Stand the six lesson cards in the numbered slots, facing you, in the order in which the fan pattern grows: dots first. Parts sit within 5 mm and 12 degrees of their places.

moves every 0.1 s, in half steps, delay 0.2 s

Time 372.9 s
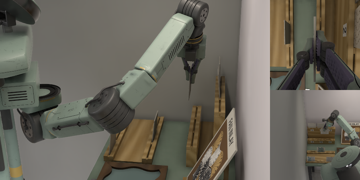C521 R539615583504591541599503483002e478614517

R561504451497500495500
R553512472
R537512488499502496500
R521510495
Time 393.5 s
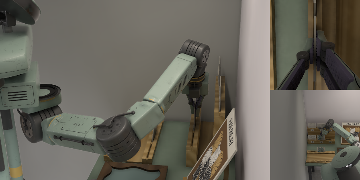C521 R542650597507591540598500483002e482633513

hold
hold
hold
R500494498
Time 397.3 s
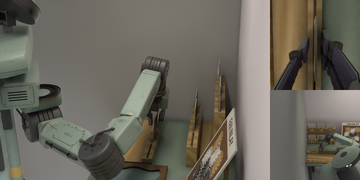C521 R508663603499591541598508483014e471641503

hold
hold
hold
R500498500
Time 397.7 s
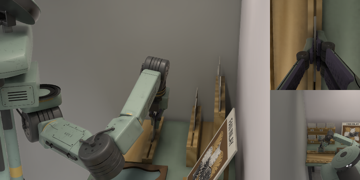C521 R508663603499591541598508483002e471641503

R500484500
R502464498
R506438499
R509414497
R513402492
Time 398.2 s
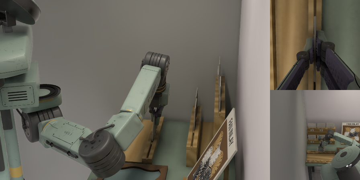C521 R509656603499591541598508483002e472637504

R522402479
R537428458500500498500
R550458433501500496500
R559486417499502496500e479504482
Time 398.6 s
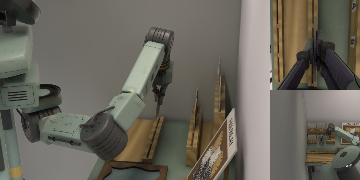C521 R514637598500591541598508483002e473627507

R561502413499502494500e467490478
R563512413497500493500e471492481
R560518421497500493500e480506485
R550534443499500494500
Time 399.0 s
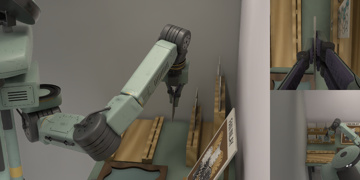C521 R526635580503591541598504483002e468627503

R538546466
R523542486499500496500
R513528496
hold
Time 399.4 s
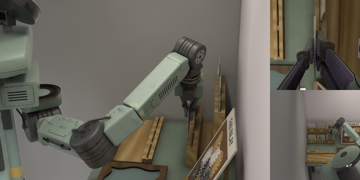C521 R535643571506591541599501483002e467632501

hold
R500500502
hold
hold
R504504499
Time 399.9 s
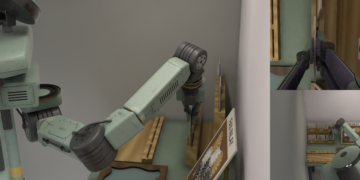C521 R535645571507591540599500483002e467633501

R506506499
R506508499
R506510499
R504510499
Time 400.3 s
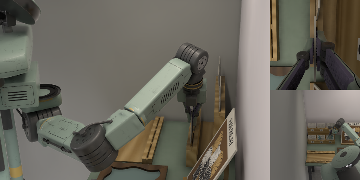C521 R537646571507591540599500483002e467633501

R502510500
R500512500
R500512500
R500510500
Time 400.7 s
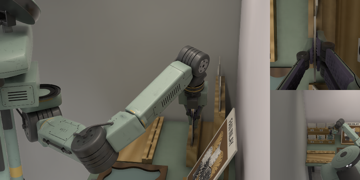C521 R537649571507591540599500483002e467635501

R500508500
R500506500
hold
hold
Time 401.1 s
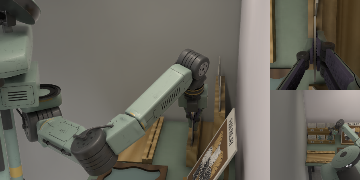C521 R537650571507591540599500483002e467636501

R500500500
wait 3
R500500500500500500534
hold
hold
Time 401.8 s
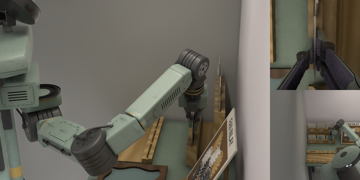C521 R537650571507591540599500483006e467636501

hold
hold
hold
hold
